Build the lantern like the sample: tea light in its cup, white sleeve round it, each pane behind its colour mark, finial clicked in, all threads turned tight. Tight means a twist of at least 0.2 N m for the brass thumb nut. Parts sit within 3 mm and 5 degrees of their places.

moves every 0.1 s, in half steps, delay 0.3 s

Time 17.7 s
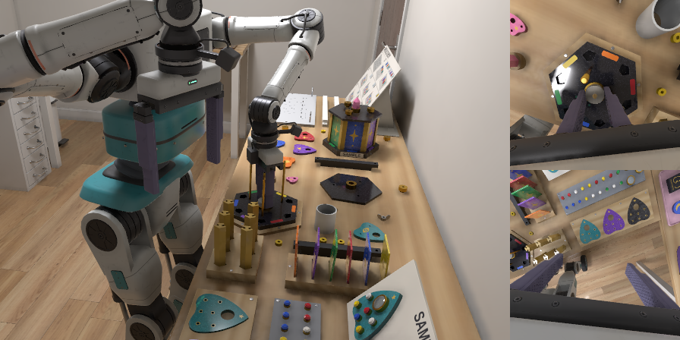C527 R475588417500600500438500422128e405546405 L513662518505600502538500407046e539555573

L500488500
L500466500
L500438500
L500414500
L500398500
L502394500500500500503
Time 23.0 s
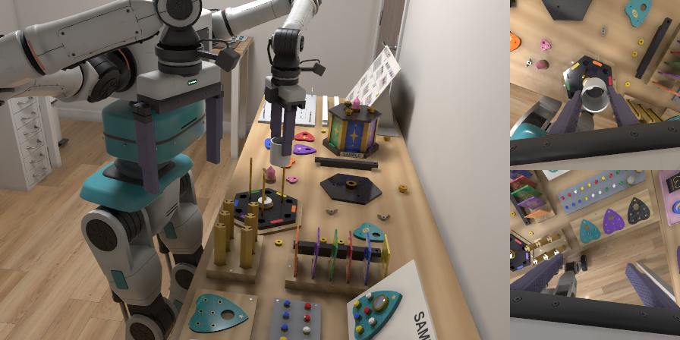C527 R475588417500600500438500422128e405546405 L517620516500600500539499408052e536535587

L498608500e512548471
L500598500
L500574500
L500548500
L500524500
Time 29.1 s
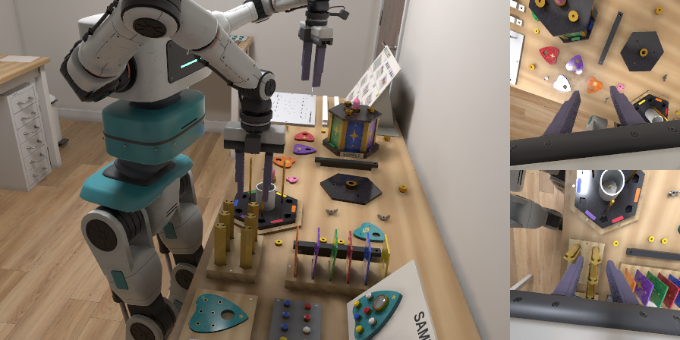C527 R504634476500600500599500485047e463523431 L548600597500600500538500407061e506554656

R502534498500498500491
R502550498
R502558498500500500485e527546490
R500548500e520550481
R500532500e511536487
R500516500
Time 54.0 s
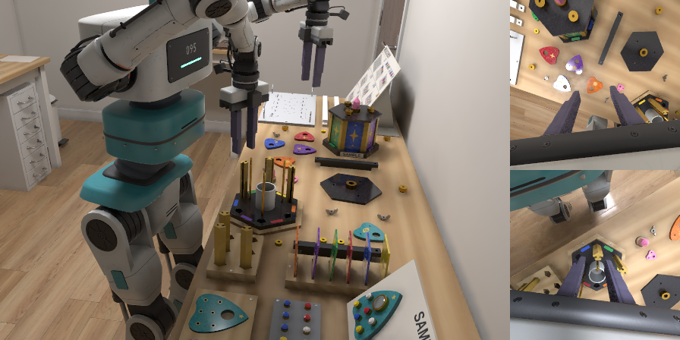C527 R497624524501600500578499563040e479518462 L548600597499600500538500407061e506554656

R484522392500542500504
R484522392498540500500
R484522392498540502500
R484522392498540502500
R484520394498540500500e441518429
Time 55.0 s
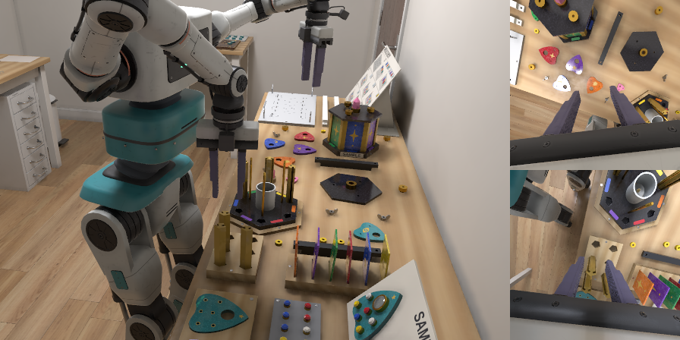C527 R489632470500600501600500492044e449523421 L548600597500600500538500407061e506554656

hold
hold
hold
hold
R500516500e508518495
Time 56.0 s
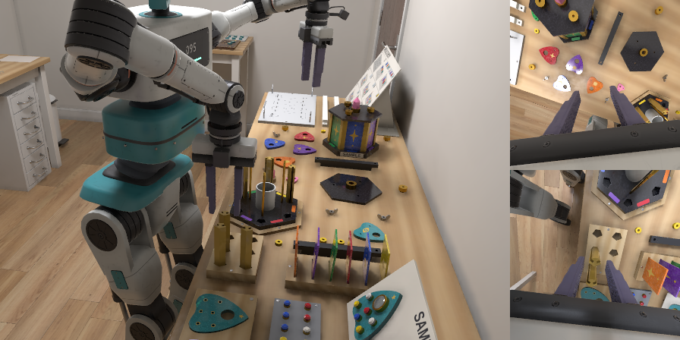C527 R489640466500600500599500487038e449535414 L548600597499600500538500407061e506554656

R500516500e504520496
Re500506500
hold
R500500500500500500487
hold
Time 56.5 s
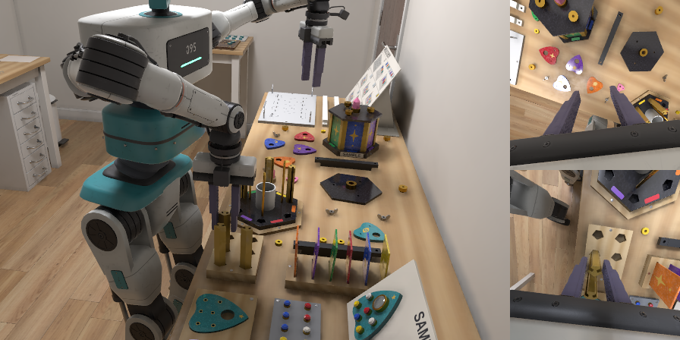C527 R489648466500600500599500487032e451543411 L548600597499600500538500407061e506554656

hold
hold
hold
hold
hold
hold
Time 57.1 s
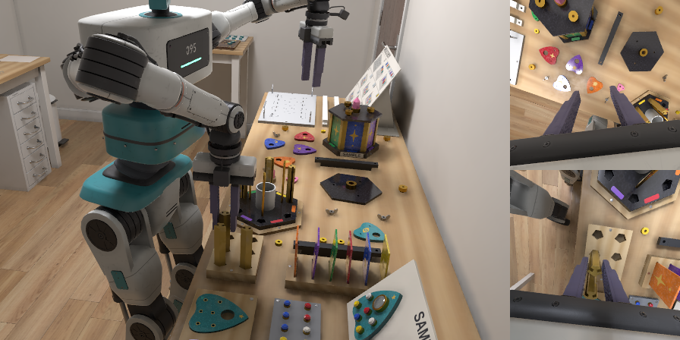C527 R489648466500600500599500487025e451543412 L548600597500600500538500407061e506554656

R500486500e490506493
R500470500e481506488
R500458500e481496492
R504452504500498500500
R520454522500486500500
R541466541500470502500
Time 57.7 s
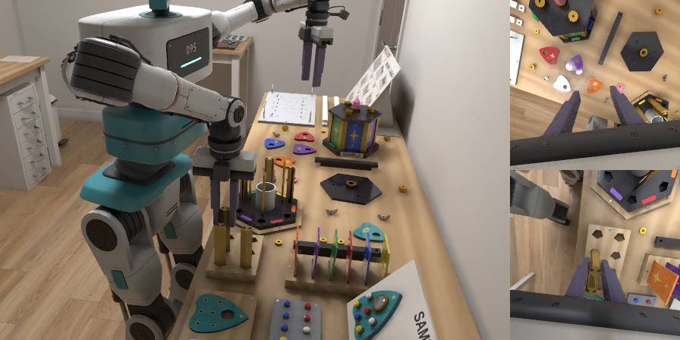C527 R489642466500600500599500487025e448544410 L548600597499600500538500407061e506554656

R563482561500452502500
R580494578500440500500
R587502587500436498500
R589504589502434498500
R589506587502434498500e580518580
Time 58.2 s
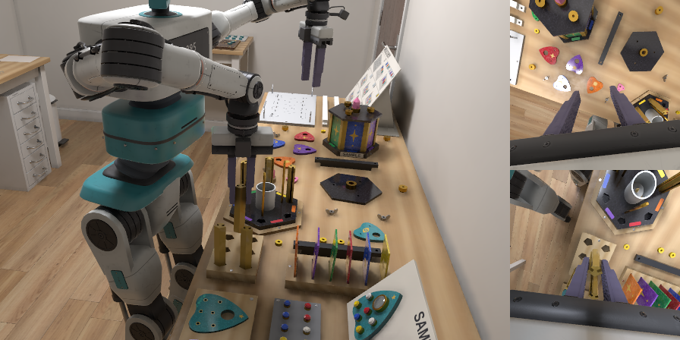C527 R501635478499600500598501520025e464540420 L548600597500600500538500407061e506554656

R586508585502436498500
R574514574500444496500
R560522557500456496500
R536528531500474498500
R515530509
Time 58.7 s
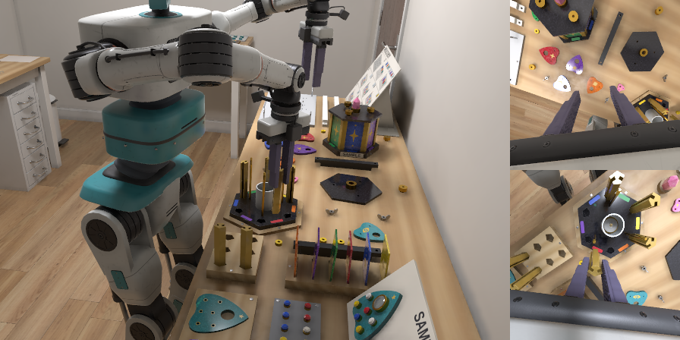C527 R524637501499600499570501571025e485546442 L548600597500600500538500407061e506554656

R506520498502498498500
hold
hold
hold
R500502500
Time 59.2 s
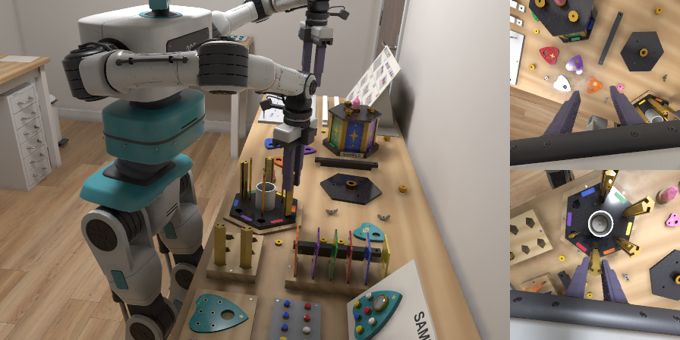C527 R529642506500600500561500579025e489551447 L548600597500600500537500407061e506554656

R500504500
R500508500
R500510500
R500512500
R500512500
R500512500
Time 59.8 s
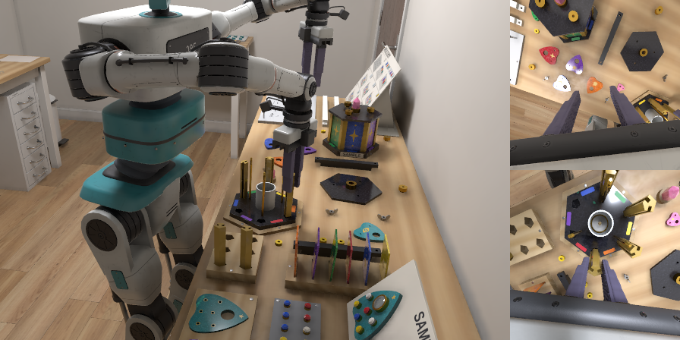C527 R529644506500600500561500579025e489551447 L548600597499600500538500407061e506554656

R500510500
R500508500
hold
hold
hold
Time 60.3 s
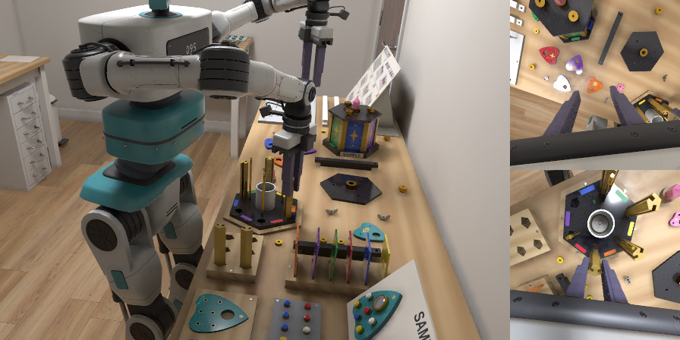C527 R529646506500600500561500579025e489553447 L548600597499600500538500407061e506554656

R502500500500500500515
hold
hold
R500500500
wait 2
R500486500
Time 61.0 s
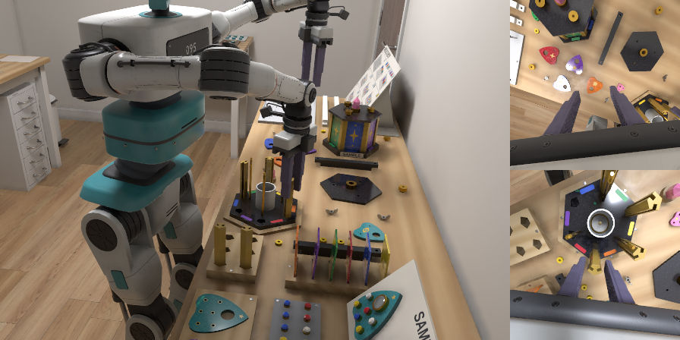C527 R529647506500600500561500579040e489553447 L548600597499600500538500407061e506554656

R500462500
R500442500500494500500
R500434500500484500500
R495432490498466500500
R486434475498442500500
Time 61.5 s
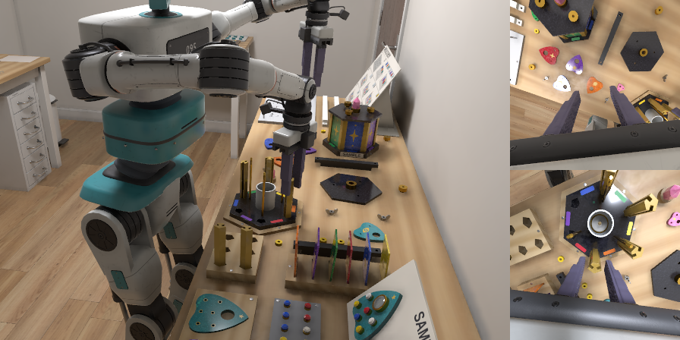C527 R529641506500600500561500579040e488549446 L548600597499600500538500407061e506554656

R476448452500424500503
R463468429500416500500
R455484410500416502500
R449494402500416502500e430506416
R448500398500414502500e420508418
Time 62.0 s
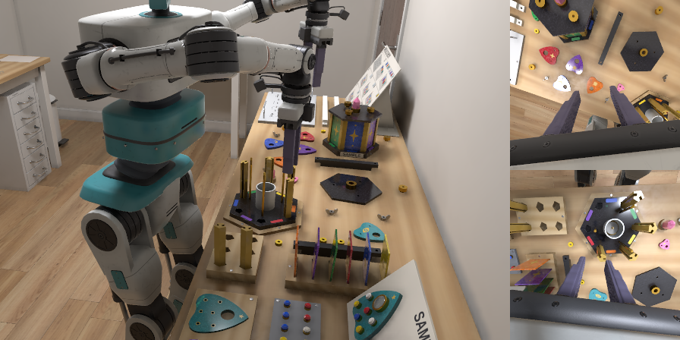C527 R525625498501600500516500599040e480544436 L548600598499600500538500407061e506554656

R448502396500414500500
R448504396500414500500
R448506400498414502503
R455514412498416502500
R464528427498420502500
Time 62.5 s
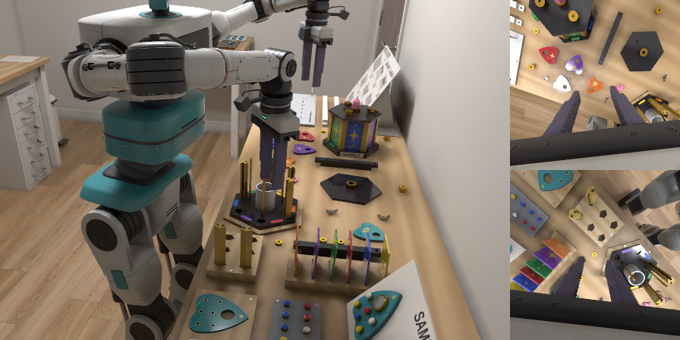C527 R511624471501600501441500580043e457548414 L548600597499600500538500407061e506554656

R476538452498432502500e459522481
R488540477500450500500e483514493
R497532492500470500500
hold
hold
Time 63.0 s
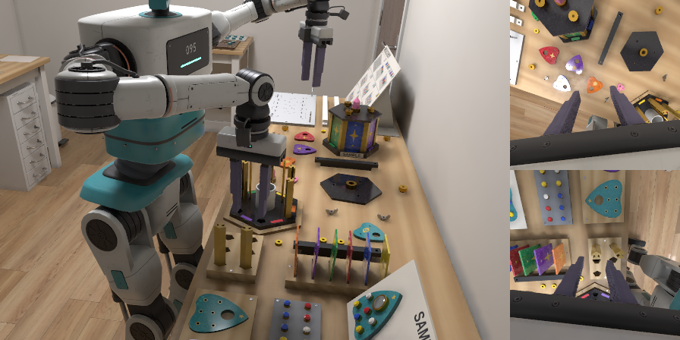C527 R502630452500600500403500523046e442554406 L548600597499600500538500407061e506554656

hold
hold
hold
R500516500
R498534500500500500492
R498552500
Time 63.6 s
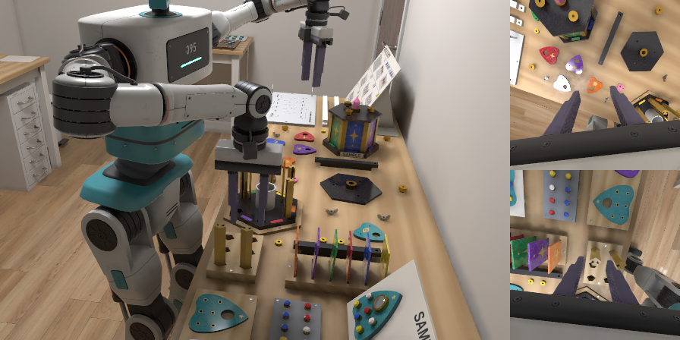C527 R501633451500600500401500514046e442555405 L548600597499600500538500407061e506554656

R500556500500500500486
R500548500
R500534500
R500516500
R500504500
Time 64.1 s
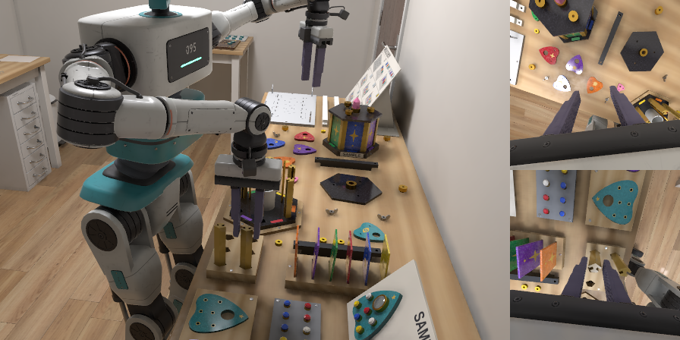C527 R501645451500600500401500514032e444560406 L548600597499600500538500407061e506554656

hold
R500500500500500500487
hold
hold
hold
hold
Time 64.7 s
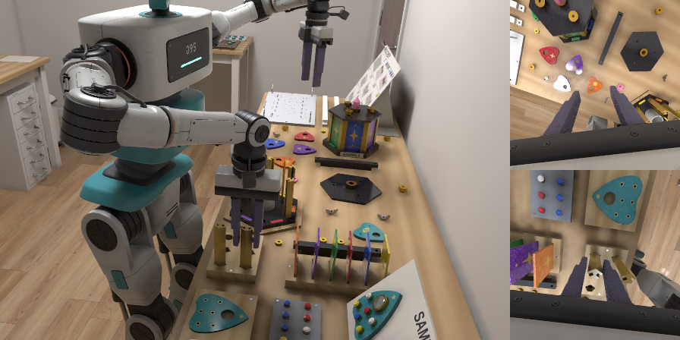C527 R501648451500600500401500514032e444561406 L548600597499600500538500407061e506554656

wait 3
R500488500
R500474500
R500460500
R500454504
R497456516498508500500e506476504
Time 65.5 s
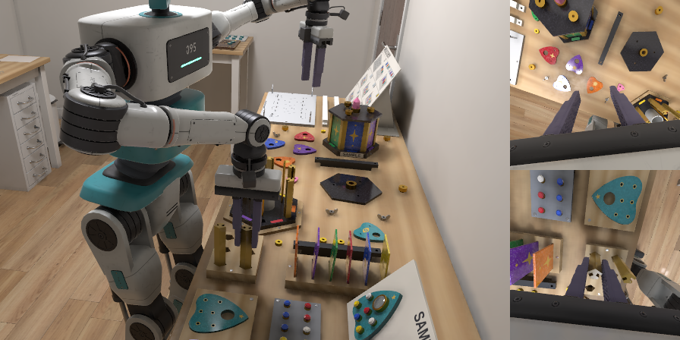C527 R501646451500600500401500514025e444560405 L548600597499600500538500407061e506554656

R497464538500518500500e519476510
R495476568500534500500e539478517
R491488594500548500500
R490498608500554502500
R489504612502556500500
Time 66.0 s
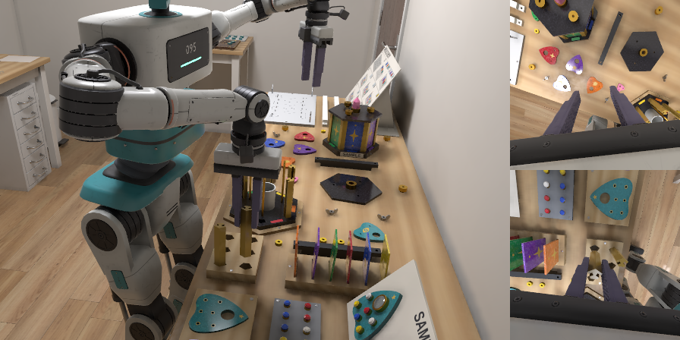C527 R501635457500600500403500524025e448554407 L548600597500600500538500407061e506554656

R489504613502558500500
R487504613502560500500
R489506612502558500500e580492574
R490508608502556500500
R491514590502548500500
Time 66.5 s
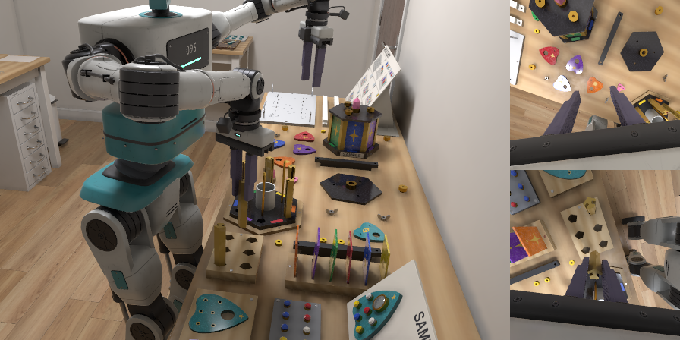C527 R498635486500600499427500568025e470552422 L548600597500600500538500407061e506554656

R493522566502536500500
R497526536502520498500
R499526512
R500516502500500500500
hold
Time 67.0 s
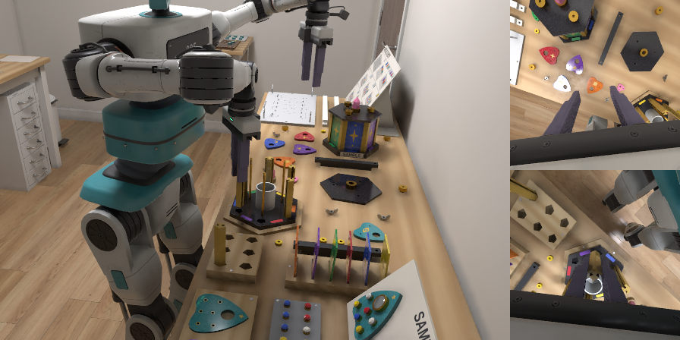C527 R495639510499600500462500592025e484553438 L548600597499600500538500407061e506554656

hold
hold
R500500498
R500502498
R500506500
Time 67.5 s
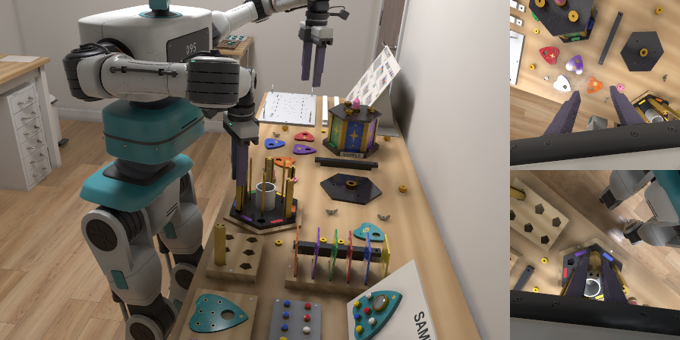C527 R495642511500600500462500593025e485555439 L548600597499600500538500407061e506554656

R500510500
R500510500
R500510500
R500512500
R500512500
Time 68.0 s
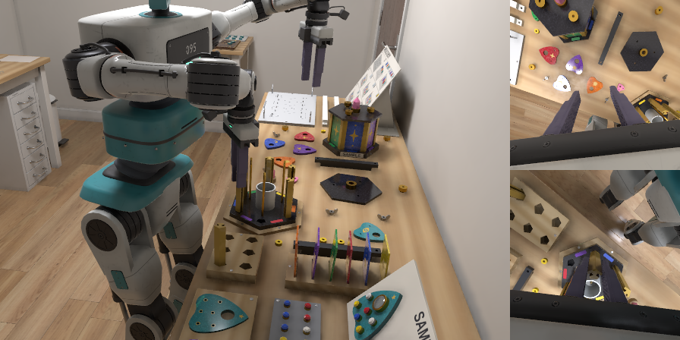C527 R495644510500600500462500593025e485556439 L548600597499600500538500407061e506554656

R500510500
R500506500
hold
hold
R500500500500500500515
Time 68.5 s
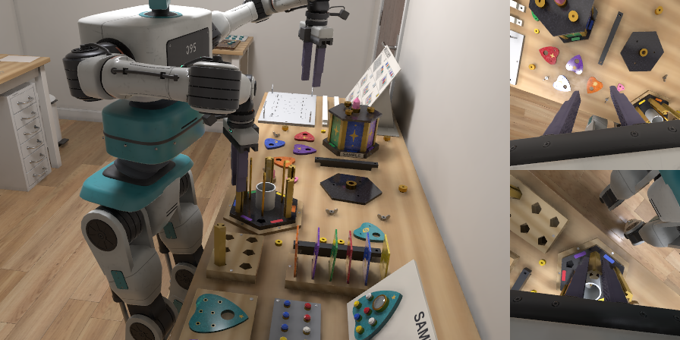C527 R495646510500600500462500593025e485557439 L548600597499600500538500407061e506554656

hold
hold
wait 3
R500496500
R500478500
R500458500
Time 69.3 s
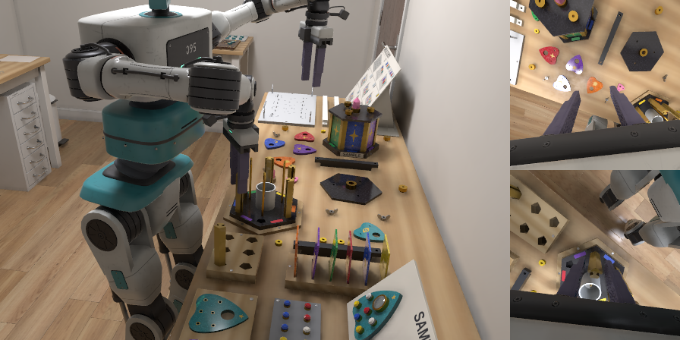C527 R495647510500600500462500593040e486557439 L548600597499600500538500407061e506554656

R500442500500496500500
R498434496500488500500
R496440476500472500500
R492454449500458500503
R488476421500450500500e439490429
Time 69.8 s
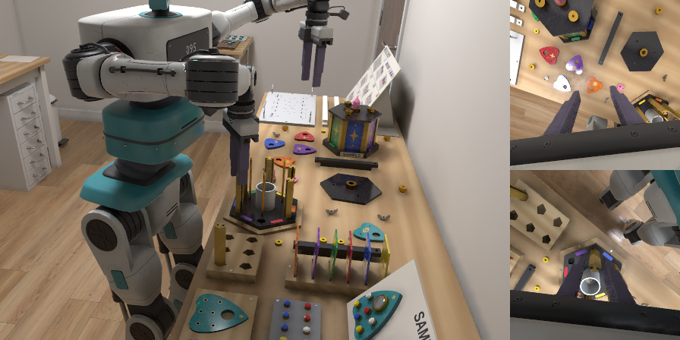C527 R495637510500600500460500592040e483551437 L548600597499600500538500407061e506554656

R484496398500448502500e422504418
R482508390500448502500e410514417
R483512388498448500500
R482514390498448500500
R482514390498448500503
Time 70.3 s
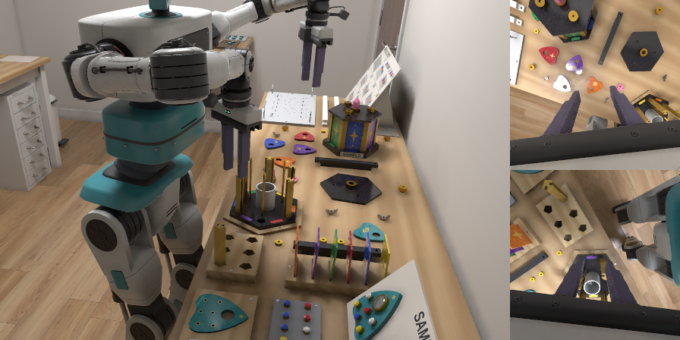C527 R492629491500600500427500568043e465550418 L548600597499600500538500407061e506554656

R484512394498452500500
R485512405498456502500
R489508429498466502500
R494504453498478500500
R498502478
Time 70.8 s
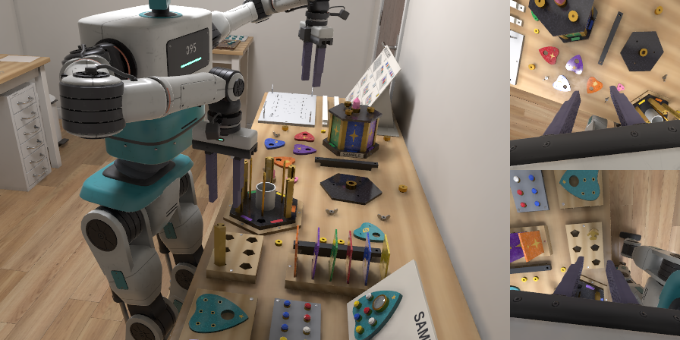C527 R488632462501600501404500528046e437557404 L548600597499600500538500407061e506554656

R500502494500496500500
hold
R500500500
R500502500
R502516500e504498500
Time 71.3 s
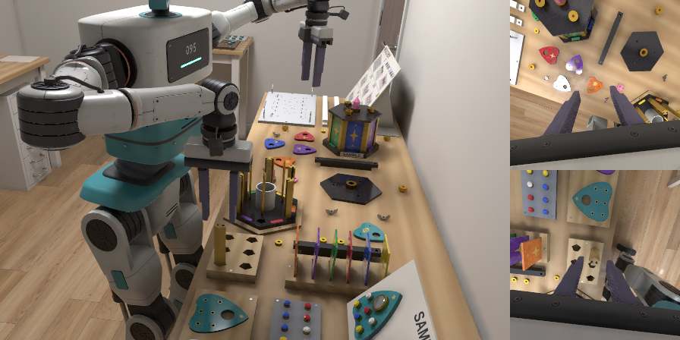C527 R486633453500600500401500513046e431558403 L548600597499600500538500407061e506554656

R502532500500502500492
R502548500
R500556500500500500486
R500548500
R500532500
